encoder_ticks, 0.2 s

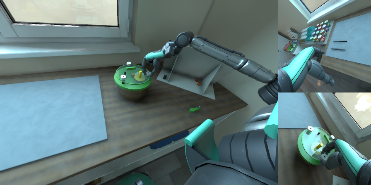R joints 119 94 -100 113 96 -59 -6, 487 -373 156, 2 1 -100, 91 42 2, 16, tips 15 32 124, 24 61 125, 6 64 125, -10 41 57, -21 40 52. L joints 13 53 37 135 49 -116 37, 389 428 212, 0 0 -100, -86 -51 0, 96, tips 15 12 123, 21 -106 124, 4 -106 125, -13 -107 122, -28 -104 102. Torso joints 182. Base. Head -35 35. Camera 161 -50 449, 54 -47 -70, -56 -82 12
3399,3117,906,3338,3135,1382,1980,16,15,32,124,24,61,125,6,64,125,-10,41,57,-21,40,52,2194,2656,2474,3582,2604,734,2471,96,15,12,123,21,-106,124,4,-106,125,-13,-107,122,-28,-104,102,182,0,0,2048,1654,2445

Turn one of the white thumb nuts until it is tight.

3375,3116,931,3428,2895,1332,2393,1,15,46,119,23,56,123,6,55,122,-10,41,57,-21,41,52,2195,2656,2473,3582,2604,734,2472,96,15,12,123,21,-106,124,4,-106,125,-13,-107,122,-28,-104,102,182,0,0,2048,1654,2445
